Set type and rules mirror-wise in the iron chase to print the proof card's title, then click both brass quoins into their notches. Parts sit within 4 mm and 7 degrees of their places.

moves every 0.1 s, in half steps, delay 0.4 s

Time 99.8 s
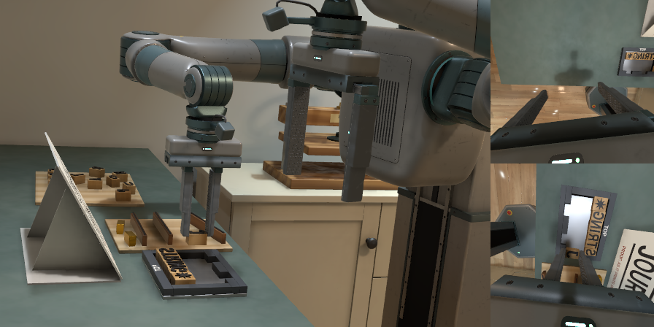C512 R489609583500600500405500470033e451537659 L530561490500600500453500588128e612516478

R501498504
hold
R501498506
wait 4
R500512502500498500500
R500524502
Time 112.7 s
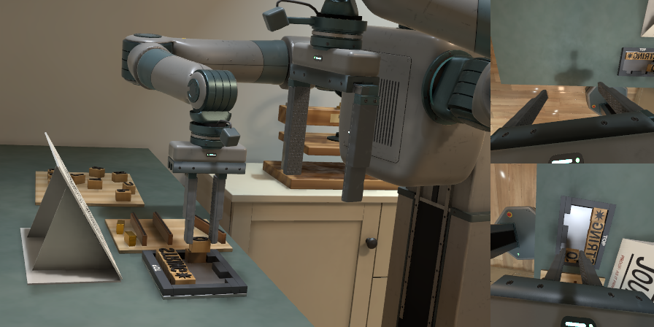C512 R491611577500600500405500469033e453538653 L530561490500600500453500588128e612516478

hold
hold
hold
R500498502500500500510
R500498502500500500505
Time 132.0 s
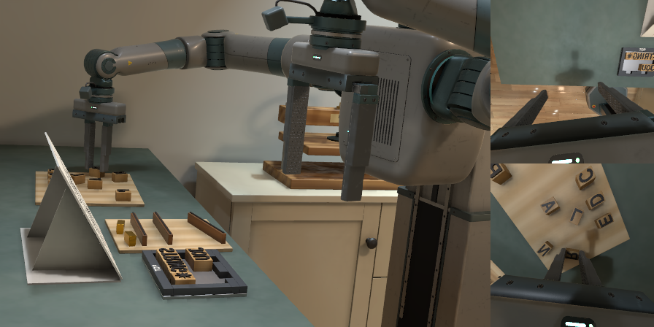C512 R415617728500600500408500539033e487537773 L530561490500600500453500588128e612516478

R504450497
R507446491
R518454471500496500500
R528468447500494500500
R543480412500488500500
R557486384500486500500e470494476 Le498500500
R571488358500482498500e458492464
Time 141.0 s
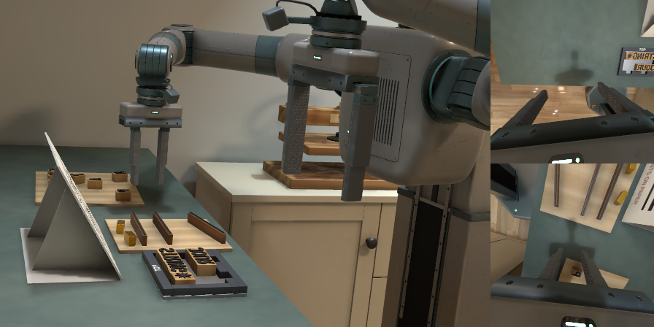C512 R454607665500600499411500455046e465534750 L530561490500600500453500588128e612516478

R438506663
R447506642502494502500
R459508605
R473508573
R484506541502498502500
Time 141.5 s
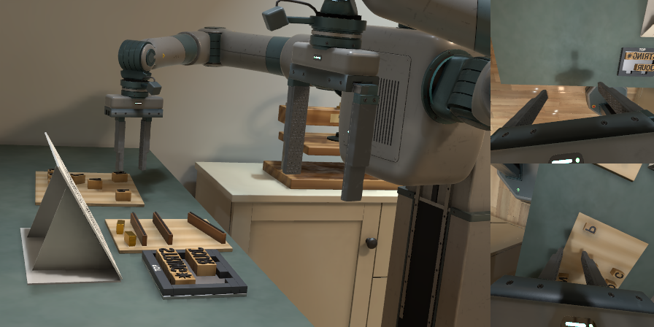C512 R440608700501600499413500450046e485535772 L530561490500600500453500588128e612516478

hold
hold
hold
hold
hold
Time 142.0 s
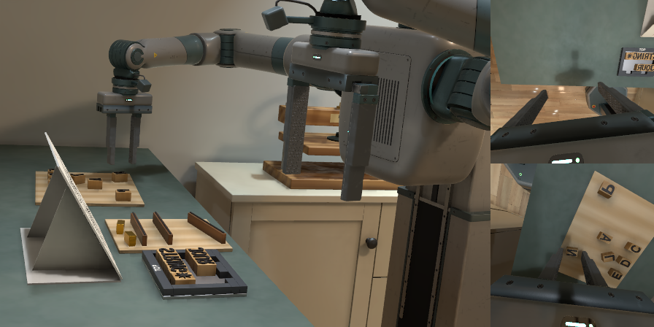C512 R432610720500600499415500448046e494535779 L530561490500600500453500588128e612516478

hold
R504498497
R503496495
hold
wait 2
R502498500
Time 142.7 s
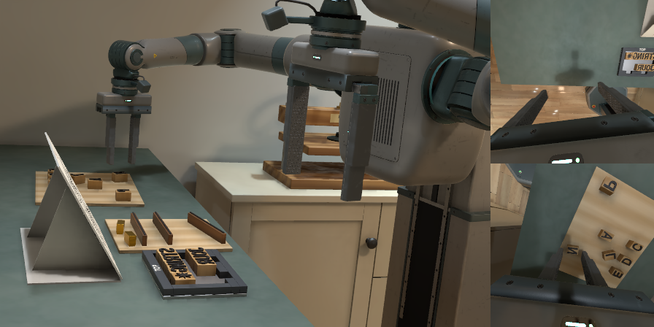C512 R432610721500600500415500447046e494535779 L530561490500600500453500588128e612516478

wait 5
R504516499500500500495
R504530499500502500500
R504540499
R502538502
R502528502
R502516502
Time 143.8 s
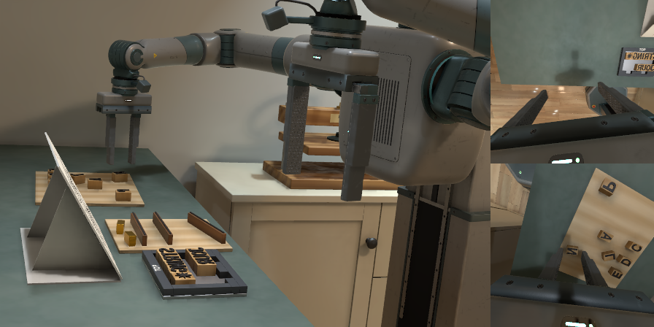C512 R432610721500600500415500447043e494535779 L530561490500600500453500588128e612516478

hold
hold
hold
R502498500500500500488
hold
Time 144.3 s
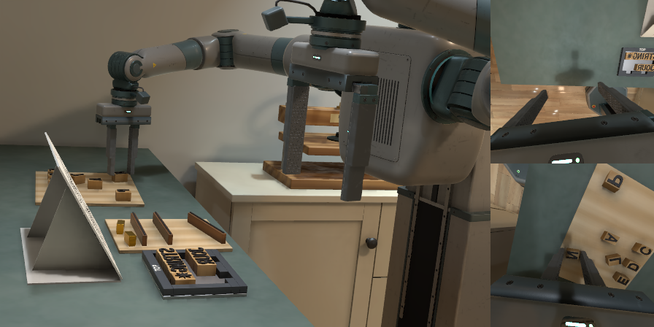C512 R432617721500600500415500448041e493536778 L530561490500600500453500588128e612516478

hold
R502498500500500500494
R502498500500500500493
R502498500500500500504
hold
hold
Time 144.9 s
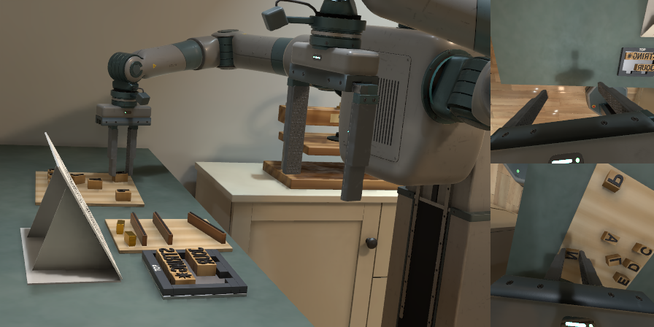C512 R432617720500600500415500448033e493536778 L530561490500600500453500588128e612516478

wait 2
R502482502
R502466500
R504450497
R507446491
R514456470
R524470444500502500500
R538480405500504500500
R552484375500506500500e443496456 Le498500500
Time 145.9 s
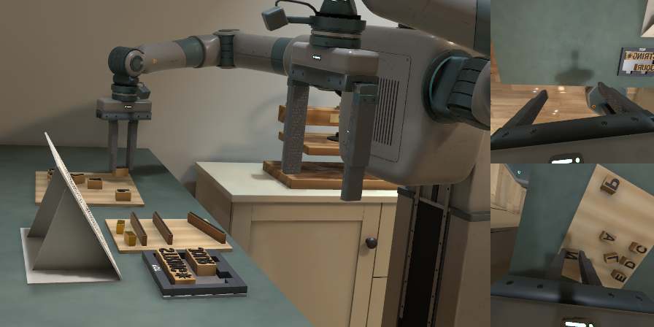C512 R432612720500600500415500448033e494536779 L530561490500600500453500588128e612516478

R564488347500506500500e424494439
R571490331500506500500e409494421
R574490321500508498500e398492402
R578492318498508498500e393492385
R577492316498508498500
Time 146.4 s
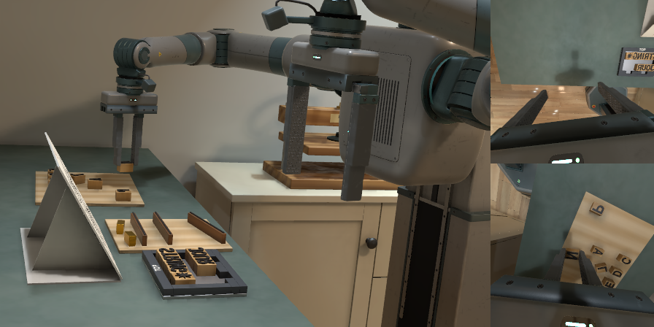C512 R438607706500600500413500450033e489535775 L530561490500600500453500588128e612516478

R577494316498508500500
R577496316498508500500
R577498316e404500322
R577498316498506498500e417498310
R577498316498508498500e429498300
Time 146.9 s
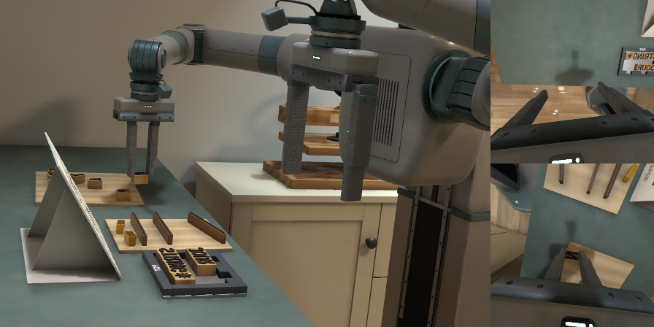C512 R451606671500600501411500454033e470533757 L530561490500600500453500588128e612516478

R577500316498508498500e444500294
R577500316498508500500e460504290
R577500316498508500500e476504289
R578502318498508500500e494506288
R578502318498508500500e509506292
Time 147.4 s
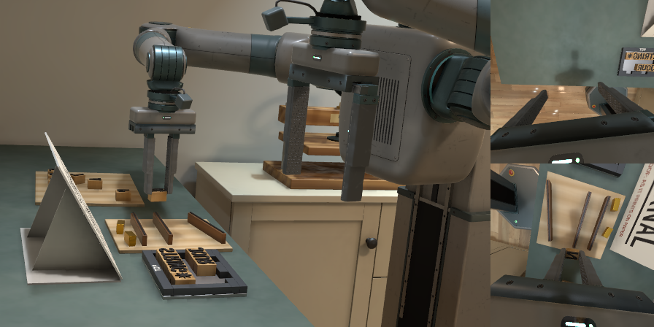C512 R466606636500600501409500459033e452533723 L530561490500600500453500588128e612515478

R578504318498508500500e524508298
R575504317e537508302
R574508321496506501500
R566508336496506501500
R558510360496506501500
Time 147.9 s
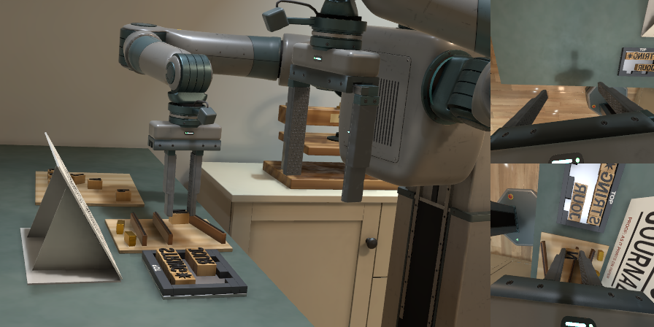C512 R480606600500600501407501464033e447533682 L530561490500600500453500588128e612516478

R543510396
R530508429498504500500
R516506461
hold
hold
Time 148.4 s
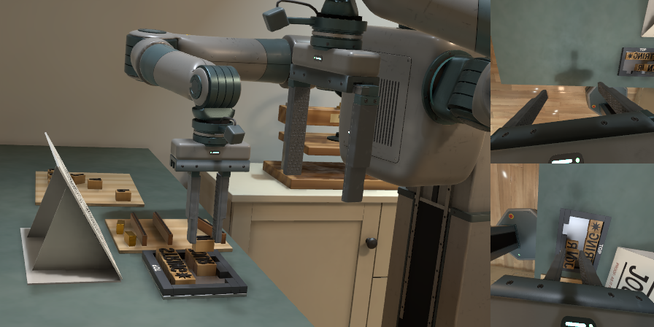C512 R493608568501600501405501468033e456535647 L530561490500600500453500588128e612516478

hold
hold
hold
hold
R499498504
R499498506
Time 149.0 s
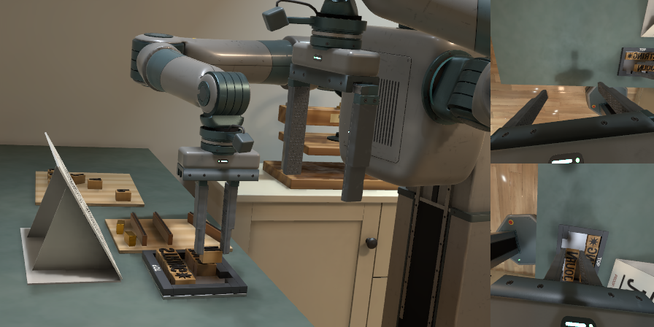C512 R496609561500600500405500469033e460536638 L530561490500600500453500588128e612516478

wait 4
R500510502
R500522502
R501536504
R501542506
R501538508
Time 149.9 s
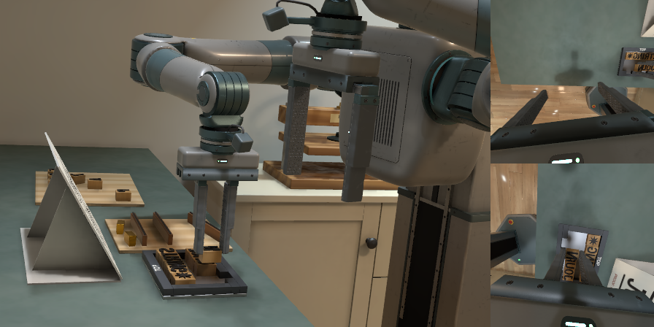C512 R496609561500600500405500469033e460536638 L530561490500600500453500588128e612516478

R499526506498500502500
hold
hold
hold
hold
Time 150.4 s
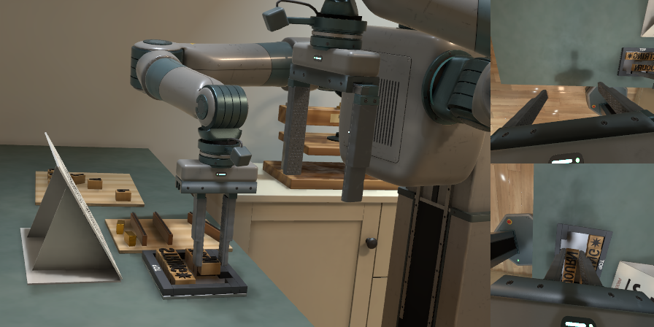C512 R496616561500600501405501469033e460540638 L530561490500600500453500588128e612516478

R500500502500500500510
R502500502500500500505
hold
hold
hold
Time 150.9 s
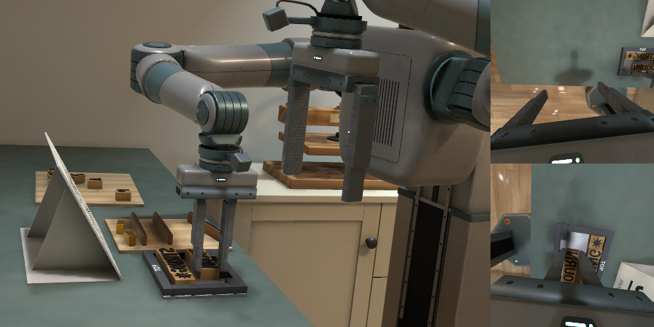C512 R496617561500600500405500469033e460541638 L530561490500600500453500588128e612516478

hold
R501478504
R497460507
R488450526
R474454553500500500508
R453466590
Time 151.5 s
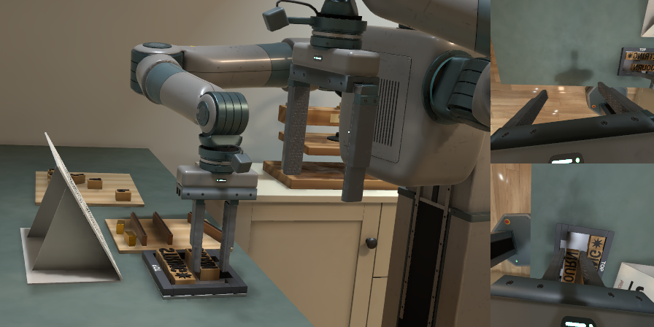C512 R496618561500600500405500469038e460541638 L530561490500600500453500588128e612516478

R435476621
R421484648500502498500
R414486663
R409488672e459488684
R407488676502502500500e472486690
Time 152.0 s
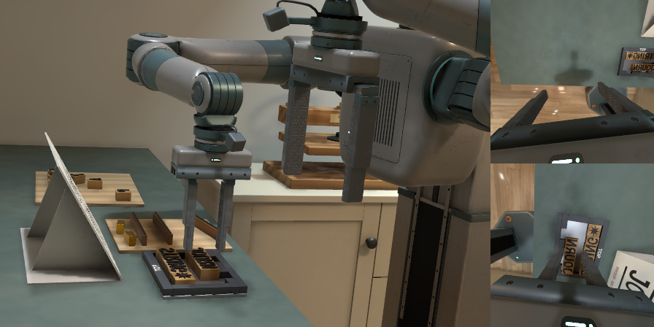C512 R491610569499600500405499469046e457537644 L531561490500600500453500588128e612516478

R405490676e485490692
R408492678502502500500e499494696
R406496678502502500500e513498694
R406496678e527498692
R406498678502502500500e540496682
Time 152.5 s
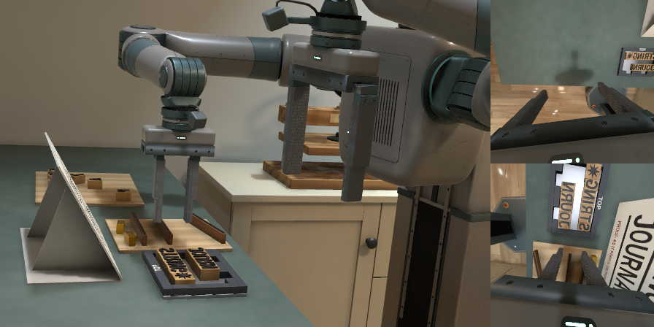C512 R474608600500600499405500470046e447535678 L530561490500600500453500588128e612516478

R407498676502502500500
R407498676
R405498676
R405500676502502502500
R405502676e570502627
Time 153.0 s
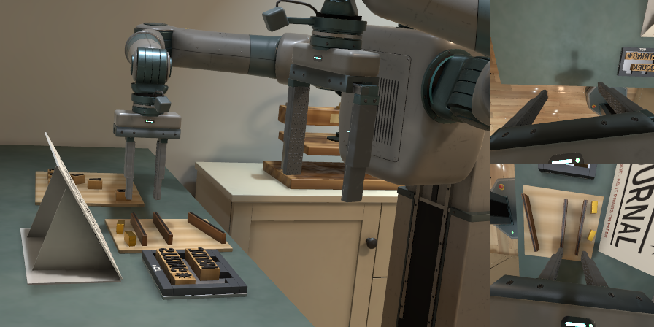C512 R456607634500600499404500471046e450534716 L530561490500600500453500588128e612516478

R407504676500504502500e569500611
R409504674e569500597
R417506658e556502576
R428506636e545502556
R447508603
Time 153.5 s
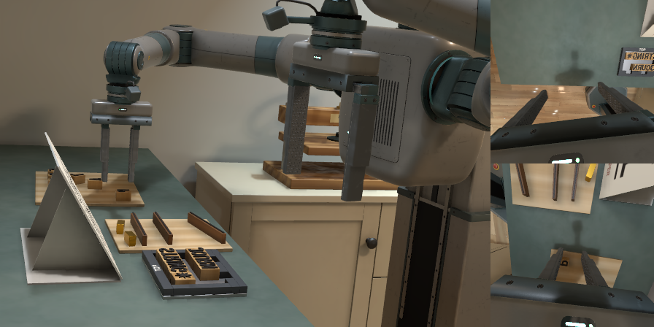C512 R437607667500600500404500472046e463534746 L530561490500600500453500588128e612516478

R462508570
R480506539
hold
hold
hold
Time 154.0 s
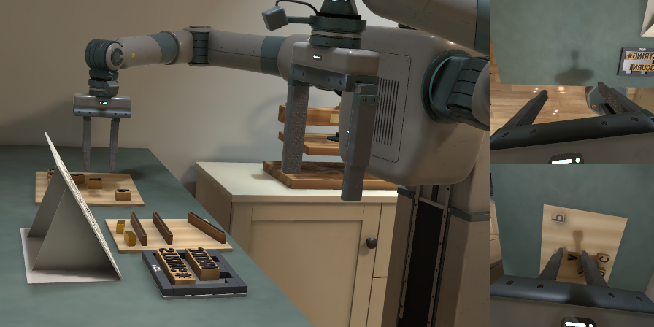C512 R422609695500600499404500473046e474534762 L530561490500600500453500588128e612516478

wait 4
R504498497
hold
hold
hold
R502498500
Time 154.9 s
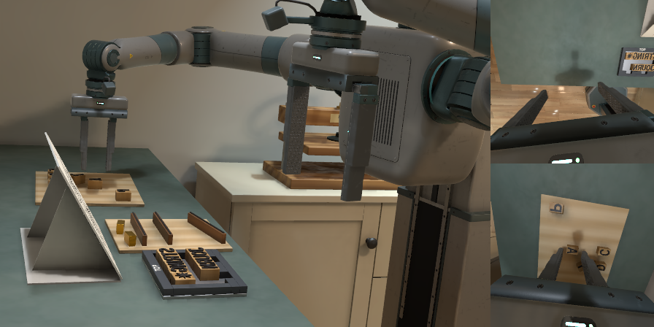C512 R421610698500600499404500474046e476535763 L530561490500600500453500588128e612516478

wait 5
R502514500502500500495
R500530500502498500500
R500540500
R500538502
R502526502
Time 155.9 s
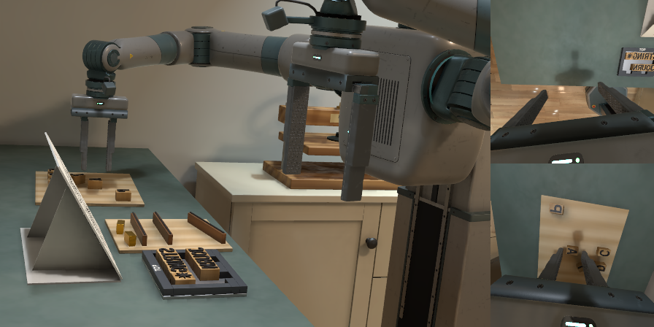C512 R421610698500600499404500473046e476535763 L530561490500600500453500588128e612516478

R502514502
R502506500
hold
hold
hold
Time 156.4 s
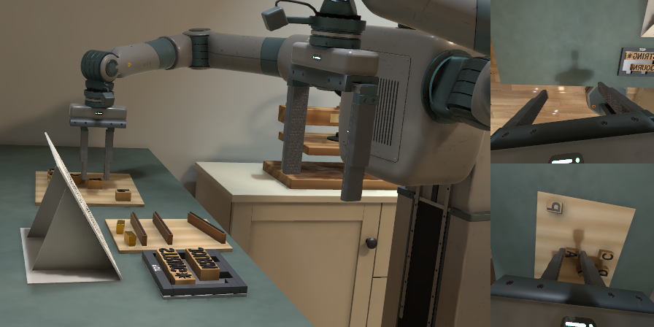C512 R420616698500600500404500473041e475536762 L530561490500600500453500588128e612516478

R502498502500500500488
hold
hold
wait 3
R502498500500500500493
hold
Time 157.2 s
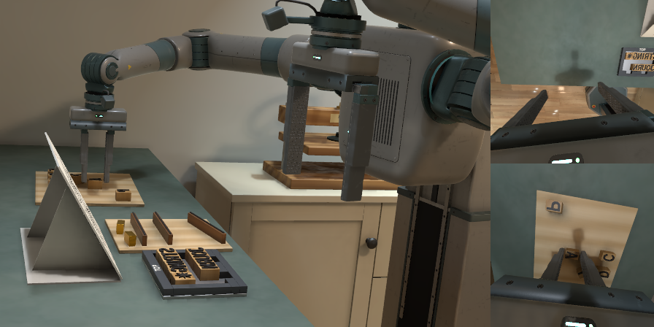C512 R421617698500600500404500473041e475537762 L530561490500600500453500588128e612516478

hold
R502498500500500500504
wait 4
R502482500
R502466500
R504450497
R507446491
R518456471
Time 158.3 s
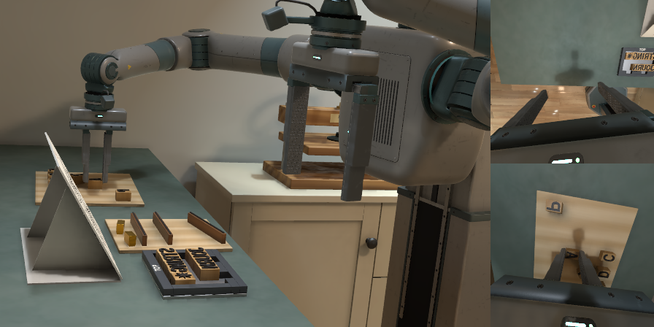C512 R421617698500600500404500473033e475537762 L530561490500600500453500588128e612516478

R532468445
R551480409e466492463
R568484378500498500500e453492444
R583486352e442492424
R592490334e433492403
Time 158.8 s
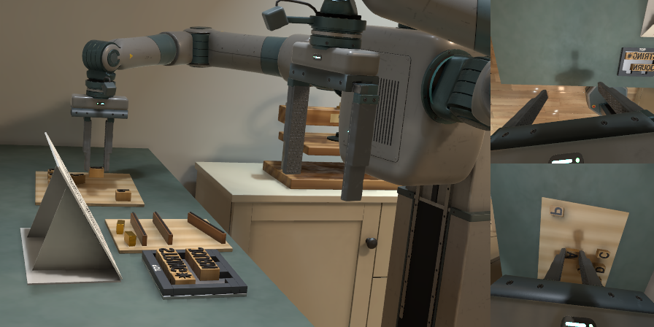C512 R422609695500600500404500473033e475535762 L530561490500600500453500588128e612516478

R599492325
R600492321
R600492321
R600494321498498498500e431498341
R602496323e439498325
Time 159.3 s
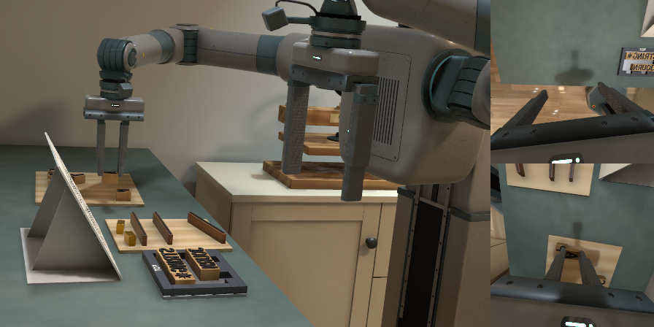C512 R435606670500600501404500472033e466534752 L530561490500600500453500588128e612515478

R601498323e449496313
R602498323498498500500e460500306
R600500321e474504300
R600500321e489502293
R600502321
